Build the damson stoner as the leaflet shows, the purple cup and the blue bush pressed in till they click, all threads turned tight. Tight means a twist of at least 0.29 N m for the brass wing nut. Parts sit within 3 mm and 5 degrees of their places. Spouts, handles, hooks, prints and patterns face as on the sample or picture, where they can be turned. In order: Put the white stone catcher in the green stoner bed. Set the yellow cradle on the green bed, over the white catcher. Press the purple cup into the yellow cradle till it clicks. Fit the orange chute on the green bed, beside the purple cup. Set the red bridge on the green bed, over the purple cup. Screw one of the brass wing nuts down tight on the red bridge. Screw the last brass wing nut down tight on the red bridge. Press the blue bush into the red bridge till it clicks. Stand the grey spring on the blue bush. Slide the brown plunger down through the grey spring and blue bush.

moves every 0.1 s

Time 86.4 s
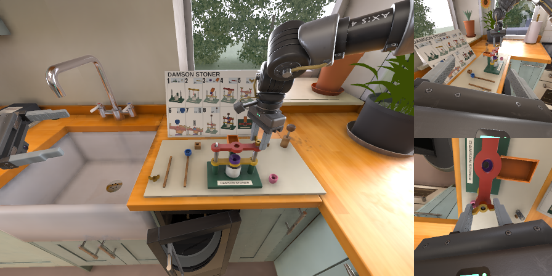C538 R545584347501600500466500594041e588495303 L418552322591507541537528412110e352595251

R500500500500529500500
R500500500500546500500
R501500500500556500500
R501500500500561500500
R500500500500563500500
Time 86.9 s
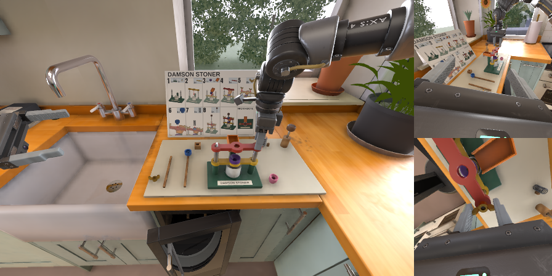C538 R545584347501600500536500593041e590499306 L418552322591507541537528412110e352595251

R500500499501563500500
R500500499501563500500e502502500
R500500499501564500500e500499499
R500500499500563500500e499499499
R500500499500564500500e499499500
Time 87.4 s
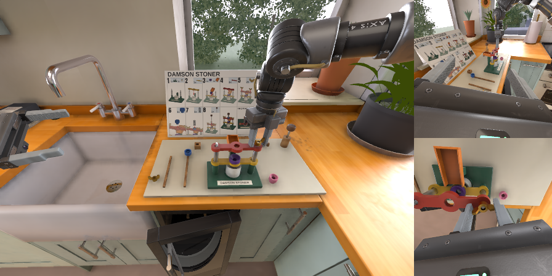C538 R545584347500600500598500518041e591501307 L418552322591507541537528412110e352595251

R500500499500564500500
R499500498500564500500e499499500
R499500498500563500500e499500500
R499500499500563500500
R499500499500563500500e499500500
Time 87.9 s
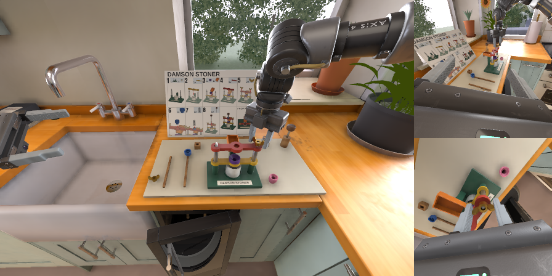C538 R545583347501600500566500425041e591501307 L418552322591507541537528412110e352595251

R498500499500563500500
R498500499500564500500e498497499
R498500499500563500500e499499500
R498500500500564500500
R498501500500563500500e499499500
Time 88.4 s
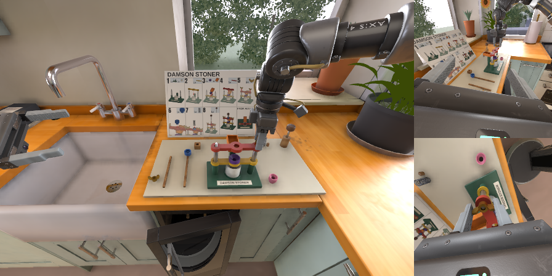C538 R545584347501600500470500405041e591501307 L418552322591507541537528412110e352595251

R498500500501562500500
R498500500501553500500e500500500
R498500501500541500511
R499500501500526500500
hold
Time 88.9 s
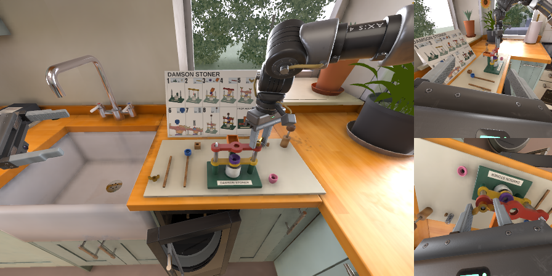C538 R545584347501600499411500454041e591502308 L418552322591507541537528412110e352595251

R499500501501492500500
R499500501500474500500
R499500501500457500500e496493496
R499500501500447500500
R499500500500442500500
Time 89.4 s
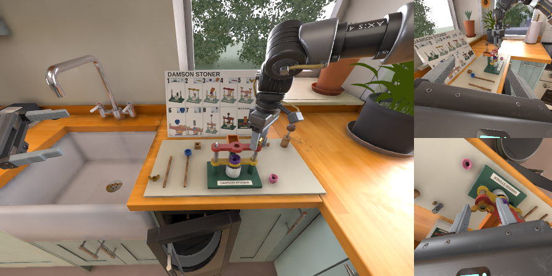C538 R545584347501600500439500421052e590500306 L418552322591507541537528412110e352595251

R500500499500442500500e495490494
R501500499500441500500
R501500500500441500500
R500500500500441500500
R500500500500442500500e499497497
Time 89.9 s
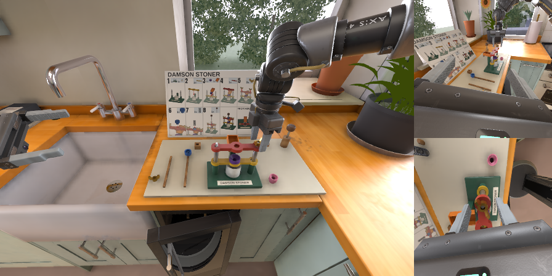C538 R545584347501600500530500405052e588497304 L418552322591507541537528412110e352595251

R500499500500442500500
R501500500499442500500e500500500
R501500500499442500500
R500500500499441500500e501500500
R500500500500441500500e502502501
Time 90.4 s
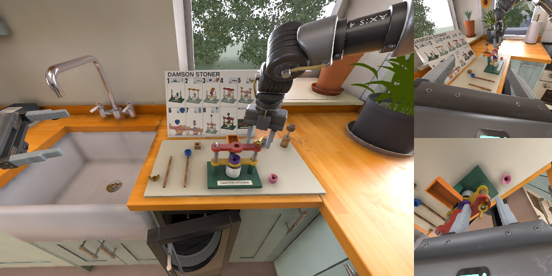C538 R545584347501600500595499468052e587496304 L418552322591507541537528412110e352595251

R500500500500441501500
R500500500500442500500e501500500
R501500500500441500500
R500500500500441500500
R500500500500441500500e501501500
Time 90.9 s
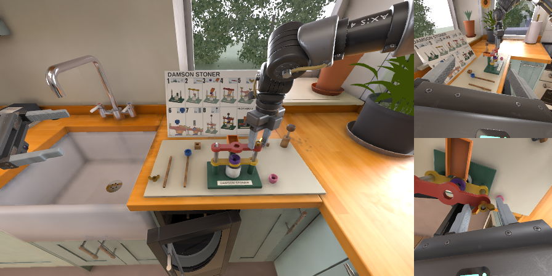C538 R545584347501600500581499559052e587495303 L418552322591507541537528412110e352595251

R500499500500441500500
R500500500499441500500e502503502
R501500500499441500500e501501501
R500500499499443500500
R500500500500451500500e500500499
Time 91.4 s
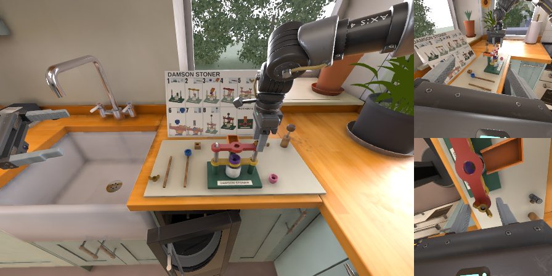C538 R545584347500600500499500600052e588496304 L418552322591507541537528412110e352595251

R500500500500461500460e501502501
R500500500500474500460
R500499500500485500460
R501500500500493500460
R500500499500498500474
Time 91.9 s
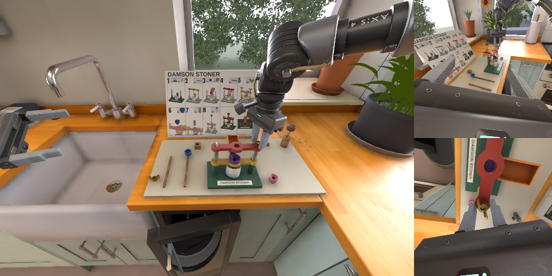C538 R545584347501600500459500591021e588496304 L418552322591507541537528412110e352595251

hold
R500500500
hold
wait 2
R500500500500514500500
R500500500500529500500
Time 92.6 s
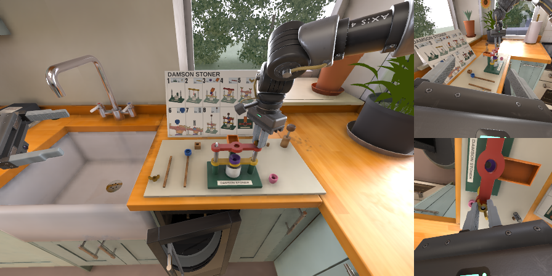C538 R545584347501600500463500593018e588496304 L418552322591507541537528412110e352595251

R500500500500544500500
R500500500500553500500
R500500500500558500500
R500500500500559500500
R500500500501558500500
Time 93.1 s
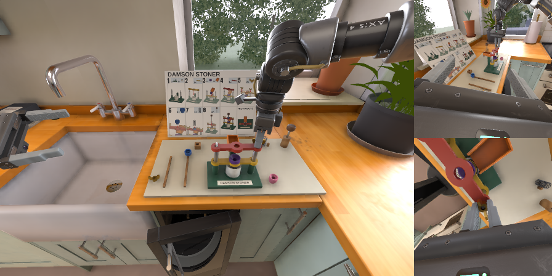C538 R545584347501600500543500590018e590500306 L418552322591507541537528412110e352595251

R500500500501558500500e502502501
R500500499501559500500e500498499
R500500499500559500500
R500500499500559500500e499498499
R500500499500559500500
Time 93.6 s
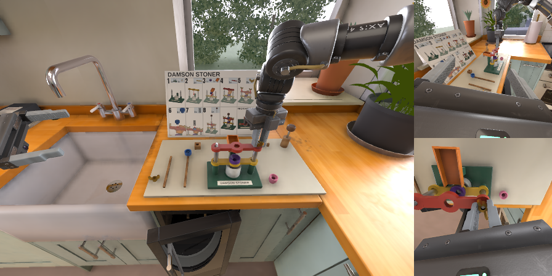C538 R545584347500600500599500517018e591502307 L418552322591507541537528412110e352595251

R499500499500559500500e499501500
R499500499500559500500e499500500
R499500499500559500500
R499500499500559500500e499500501
R499500499500559500500e498498499
